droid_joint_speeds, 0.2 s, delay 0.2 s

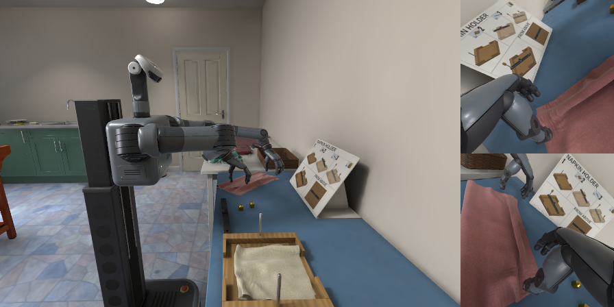R joints 94 8 -95 97 53 -82 119, 457 210 65, 0 1 -100, 100 -4 0, 65, tips 17 6 124, 27 87 125, 6 88 125, -16 87 121. L joints 59 64 -59 60 115 -58 -54, 679 386 52, 1 0 -100, -64 77 -1, 68, tips 17 -2 123, 27 -87 125, 6 -87 125, -16 -87 121. Torso joints 601. Base. Camera 369 -917 502, 4 97 -25, 100 -4 0

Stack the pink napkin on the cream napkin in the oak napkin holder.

[0.06, 0.04, -0.02, -0.28, 0.04, 0.65, -0.77, 0.33, 0.000, 0.000, 0.000, 0.000, 0.000, 0.000, 0.000, 0.000, 0.000, 0.000, 0.000, 0.000, 0.07, 0.76, -0.53, 1.12, -0.29, 0.76, 1.26, 0.33, 0.000, 0.000, 0.000, 0.000, 0.000, 0.000, 0.000, 0.000, 0.000, 0.000, 0.000, 0.000, -0.017, 0.000, 0.000, 0.00]
